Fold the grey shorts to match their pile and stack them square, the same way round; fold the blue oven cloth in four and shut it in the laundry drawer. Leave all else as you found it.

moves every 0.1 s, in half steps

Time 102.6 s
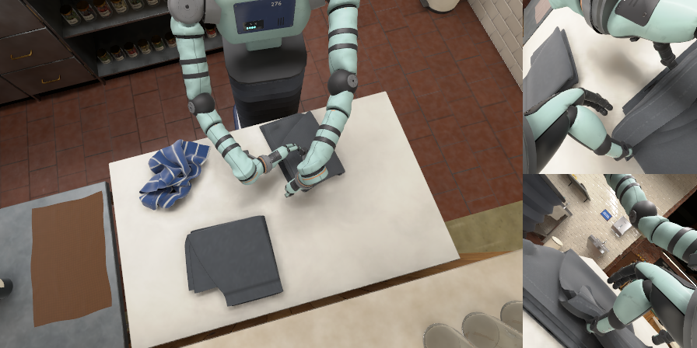C573 R517759348548584526573445540066t513500604i518579606m503578605e440729384 L525760317536592519580460544062t513498605i518424605m503423606e556701384

R495488503491502517500t500495500i500505500m501505500 L510484503494500511500t500503500i500497500m500498500
R497488504489500519500t500494500i500505500m500506500 L512486504494500511500
R499488504489500521500i500504500 L510486503494500513500t500502500i500498500m500497500
R501488506489500523500t500495499i500504499m500506500 L510486503492500515500
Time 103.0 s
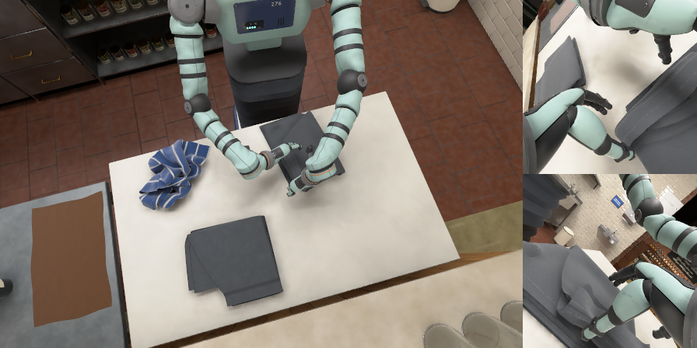C573 R516757348536591519581459543080t513493604i518586605m503585605e437727383 L527757316527595515584469545067t512501605i518421606m503421606e564704386

R501490506489500523500i500503499 L513490506492500515500t500501500i500499500
R501492506487500522500 L513492506491500517500
R504494511486500524500 L513494508491500519500
R508494513486500524500m500501500 L515496508489500523500
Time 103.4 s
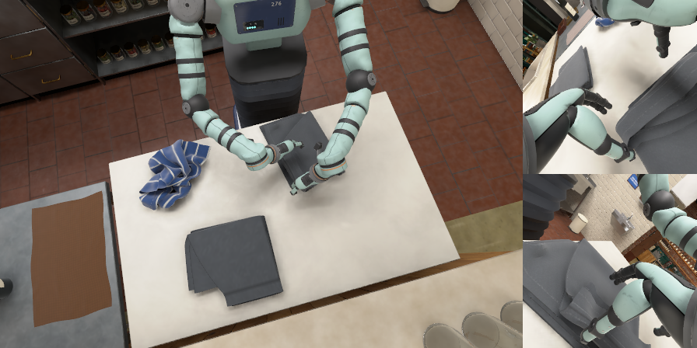C573 R516757349516598509587481546081t513490603i518589604m504589605e436724380 L530756317513599507587485547069t512502605i518420606m503420606e572709389

R512494516489500523500 L517498509486500524500
R514496518489500523500 L517498511487500522500
R514496518489498523500 L515498508489500521500
R512496516489498521500 L513500506491500517500
